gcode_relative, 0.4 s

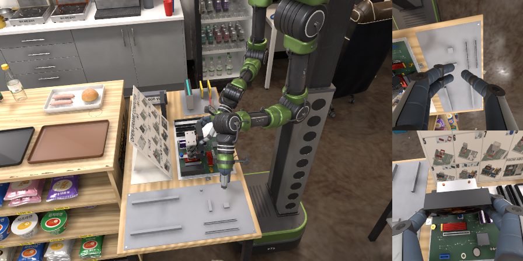R 394 98 162, 72 0 -70, 0 -100 0, 86, tips 0 -51 145, 12 52 146, -12 52 146. L 342 414 194, 0 0 -100, 24 97 0, 12, tips 0 15 146, 12 -14 146, -12 -14 146. Base. Camera 491 1114 1068, -6 -75 -65, -99 11 -4

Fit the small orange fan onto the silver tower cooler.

T1 G91 G1 X-0.3 Y0.0 Z-1.6 A0.0 B0.0 C0.0 S70.6
T2 G91 G1 X0.0 Y0.0 Z0.0 A0.0 B0.0 C0.0 S12.9
